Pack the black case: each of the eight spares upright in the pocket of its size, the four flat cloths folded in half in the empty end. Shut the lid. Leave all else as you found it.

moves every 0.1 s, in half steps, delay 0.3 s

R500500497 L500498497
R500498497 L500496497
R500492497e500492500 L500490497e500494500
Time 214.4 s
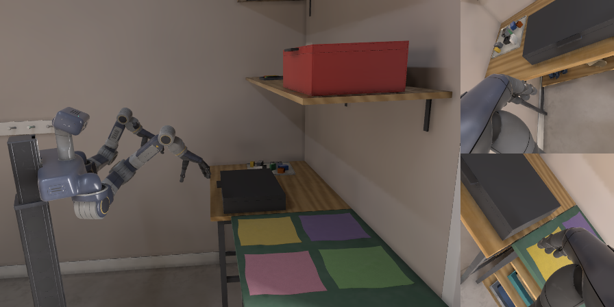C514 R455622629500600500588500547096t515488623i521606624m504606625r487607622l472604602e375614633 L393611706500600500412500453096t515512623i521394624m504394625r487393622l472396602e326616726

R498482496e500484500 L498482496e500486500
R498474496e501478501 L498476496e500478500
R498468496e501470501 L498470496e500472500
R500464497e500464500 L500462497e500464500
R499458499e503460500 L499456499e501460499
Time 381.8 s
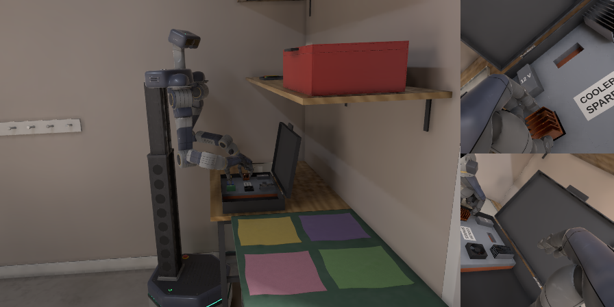C514 R503630663535585540556447564096t515488623i521606624m504606625r487607622l472604602e441616688 L518664761501600500400501497019t515477624i516432625m507455563r490457556l478458551e427611806

L497508500
L499506501
L499506501
L499506501
hold
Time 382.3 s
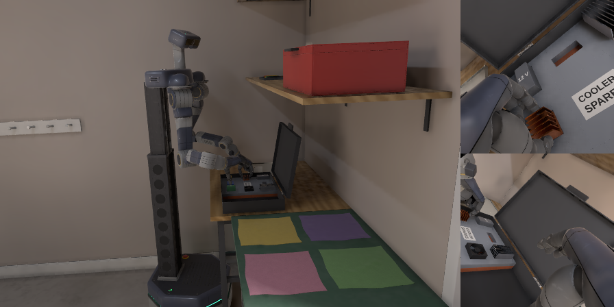C514 R503630663535585540556447564096t515488623i521606624m504606625r487607622l472604602e441616688 L518666761501600500400501497019t515477624i516432625m507455563r490457556l478458551e427611806

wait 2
L499500501t501490498i501509498
Lt500499500i500501500
Lt500501500i500499500
Lt500503500i500497500
Lt500503500i500497500
Lt500507500i500492500m500501502r500501502l500501501
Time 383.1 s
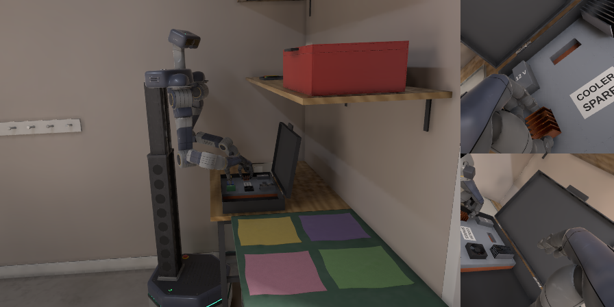C514 R503630663535585540556447564096t515488623i521606624m504606625r487607622l472604602e441616688 L519668761501600500400501497020t515478624i516431625m507455563r490457556l478458551e427611806

Li500492500m500501506r500502504l500501504
Lr500504505l500501503
Lm500500506r500502506l501501505
Lm500500505r500500504
Lm499501505r500499503l500500503
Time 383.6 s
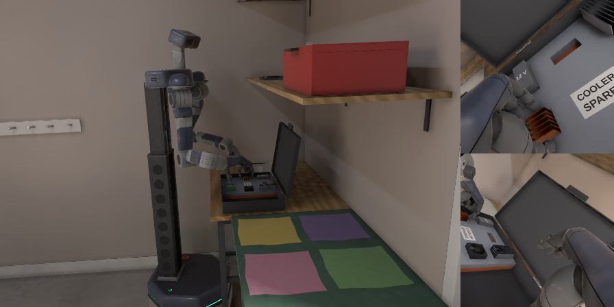C514 R503630663535585540556447564096t515488623i521606624m504606625r487607622l472604602e441616688 L519668761501600500400501497030t515484624i515423625m507456565r490458557l478459552e427611806

Lr500500502l500500502
Lr500500502l500500502
Lr500500502
hold
L496492502t500507500i500492500l500501501
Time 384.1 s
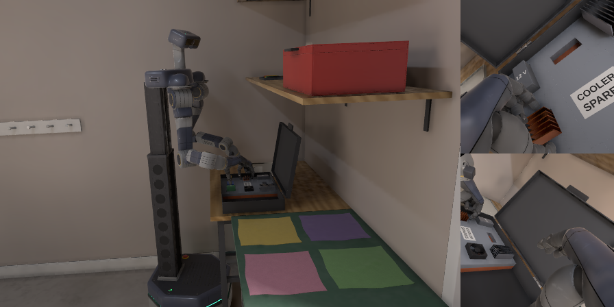C514 R503630663535585540556447564096t515488623i521606624m504606625r487607622l472604602e441616688 L519668761501600500400501497032t515486624i515421625m506457574r490460564l478460558e427611806

L496478502t500510500i500490500
L497460500
L499444501t500504500l501500500
L500442506
L502458513
L507476528
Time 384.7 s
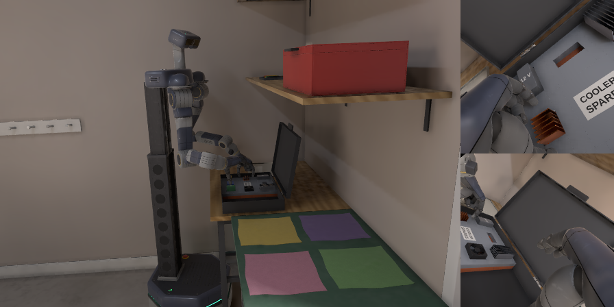C514 R503630663535585540556447564096t515488623i521606624m504606625r487607622l472604602e441616688 L518663761501600500400501497045t515494624i515412625m506457574r490459566l478461560e427611806

L511484548499502501500
L517486564
L521488575500502500500
L522492580
L524496575500502500500
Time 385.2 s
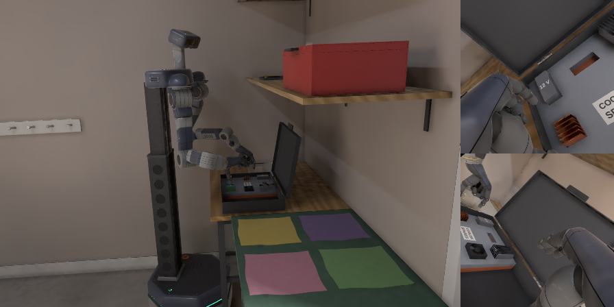C514 R503630663535585540556447564096t515488623i521606624m504606625r487607622l472604602e441616688 L520653767500600499400500498047t515496624i515411625m506457574r490459566l479461560e425611806

L525498571
L525500568500502500500
L526502567501504499500
L527506565
L529508564500504500500
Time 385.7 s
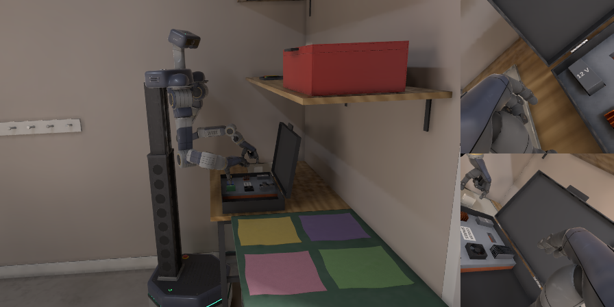C514 R503630663535585540556447564096t515488623i521606624m504606625r487607622l472604602e441616688 L527651787500600499400500500047t515496624i515411625m506457574r490459566l479461560e425611802

L527510560
L527514554500504500500
L524518548
L519526542
L513544533
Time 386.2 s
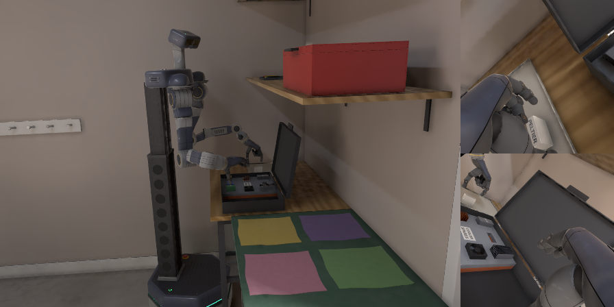C514 R503630663535585540556447564096t515488623i521606624m504606625r487607622l472604602e441616688 L535653804500600499400500503047t515496624i515411625m506457574r490459566l479461560e433614798

L508554521
L502552510
L499544501
L497534500
L497520500
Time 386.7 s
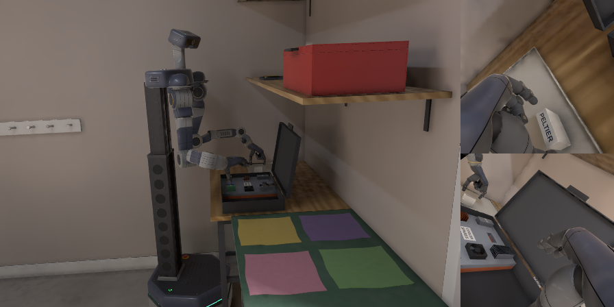C514 R503630663535585540556447564096t515488623i521606624m504606625r487607622l472604602e441616688 L540663814499600499400500504047t515495624i515411625m506457574r490459566l479461560e440615797

hold
hold
hold
Lt500494500i500505500
hold
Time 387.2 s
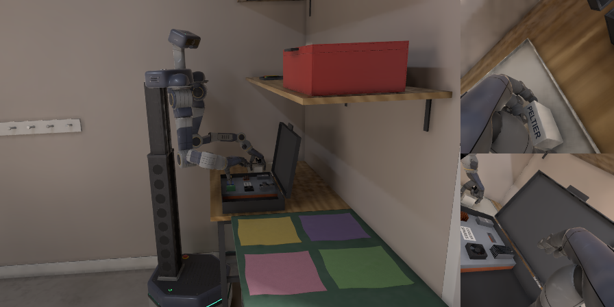C514 R503630663535585540556447564096t515488623i521606624m504606625r487607622l472604602e441616688 L540671814500600499400500504047t515495624i515411625m506457574r490459566l479461560e440615797

Li500505500
L499500501t500496500i500505500
Lt500496500i500505500
Lt500496500i500505500
Lt500497500i500505500
Li500504500
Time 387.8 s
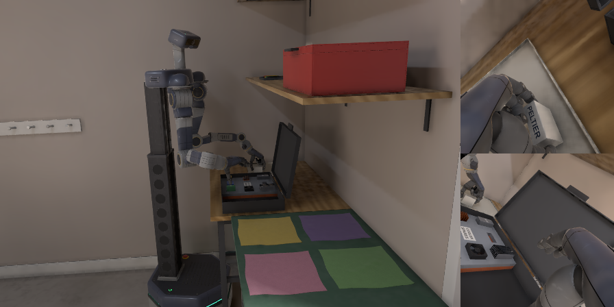C514 R503630663535585540556447564096t515488623i521606624m504606625r487607622l472604602e441616688 L540671814500600499400500504037t515489624i515418625m506457574r490459566l479461560e440615797

Lt501492499i501508499m501500498r500500498l500500498
Lt501487499i501512499m501500497r500500497
Ll501500497
Lt501486498i501514498m500500497r500500497
Lm500500497r500500497l501499497
Lm500500497
Lm500500497r500500497l500500498
L499496499m500500497l500500498
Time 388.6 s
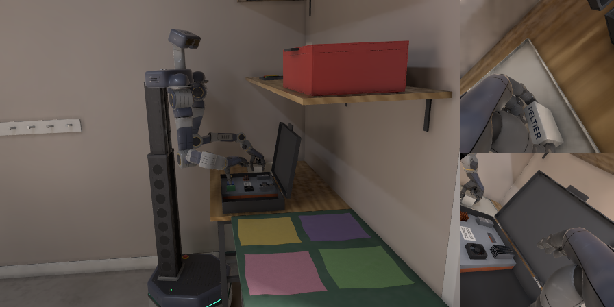C514 R503630663535585540556447564096t515488623i521606624m504606625r487607622l472604602e441616688 L540671814500600499400500504033t515486624i516421625m507457571r490459563l479461557e440615797

L499490499m500500497r500499497l500500498
L497482500
L499474501m500499498r499499498l500499498
L499468501
L499468501
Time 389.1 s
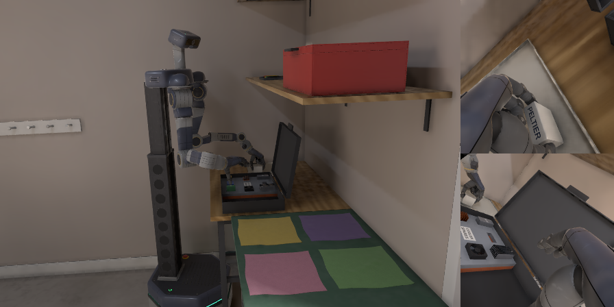C514 R503630663535585540556447564096t515488623i521606624m504606625r487607622l472604602e441616688 L540670814500600499400500504032t515486624i516421625m507457566r491459559l479460553e440615797

L499472501m500499498r500499499l500499499
L499474501
L497478500
L500482500
L500488500
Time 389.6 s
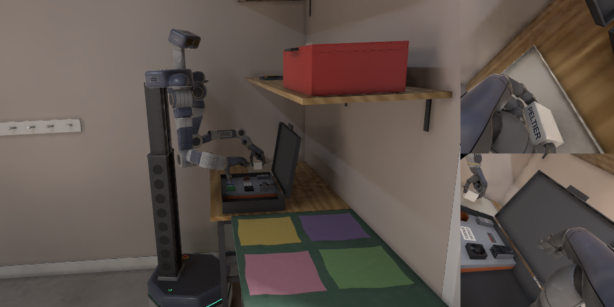C514 R503630663535585540556447564096t515488623i521606624m504606625r487607622l472604602e441616688 L540663814500600499400500504033t515486624i516421625m507456564r490458557l479459551e440615797

hold
hold
L497500500
hold
L497496494500504500500
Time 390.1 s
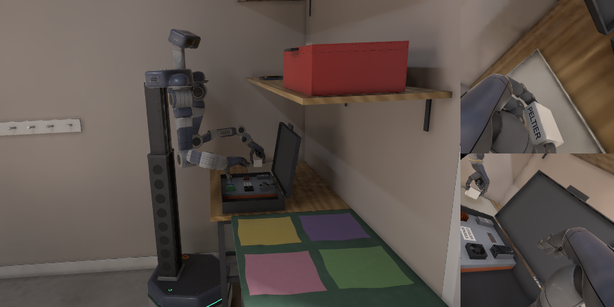C514 R503630663535585540556447564096t515488623i521606624m504606625r487607622l472604602e441616688 L540659814500600499400500504033t515486624i516421625m507455562r490458556l478458551e441615797

L498486482500512500500
L496476466500518500500
L493468454501524499500
L492468447501530499500
L494470444500532500500
L496474445500532500500
L496482445500530500500
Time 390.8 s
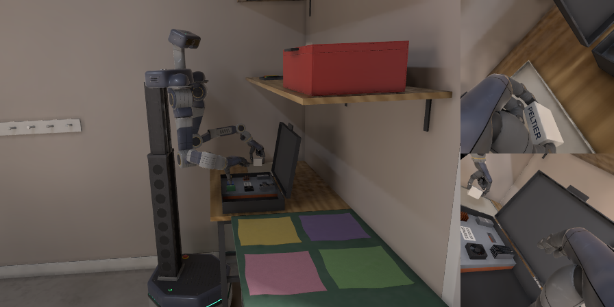C514 R503630663535585540556447564096t515488623i521606624m504606625r487607622l472604602e441616688 L540655808500600500401500517033t515486624i516421625m507455562r490458556l478458551e440615797

L497488446500530500500
L499492448499532501500
L500496449499532501500
L502496450500530500500
L499496450500530500500
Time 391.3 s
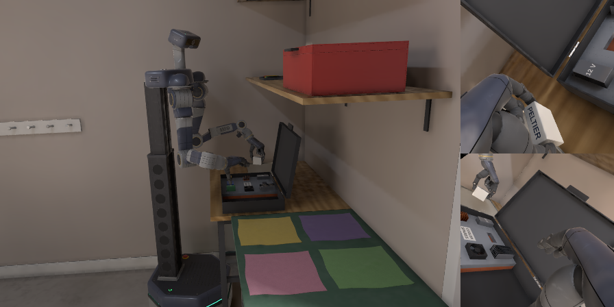C514 R503630663535585540556447564096t515488623i521606624m504606625r487607622l472604602e441616688 L539649792500600501411500545033t515486624i516421625m507455562r490458556l478458551e442615798

L499496450499530499500
L500498452499530499500
L500498452500532500500
L500496452500532500500
L500496452499530501500
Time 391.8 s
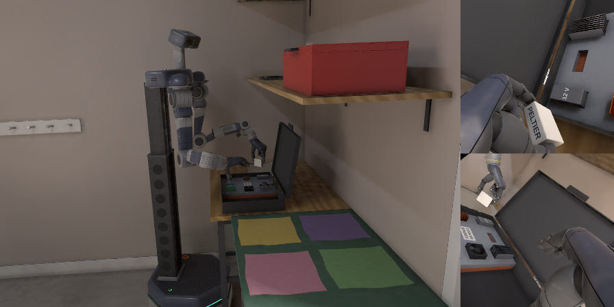C514 R503630663535585540556447564096t515488623i521606624m504606625r487607622l472604602e441616688 L539648778500600500427500569033t515486624i516421625m507455562r490458556l478458551e448616798

L502498450499530501500
L502500450500532500500
L502500448500532500500
L504502447500530500500
L506504446500530500500
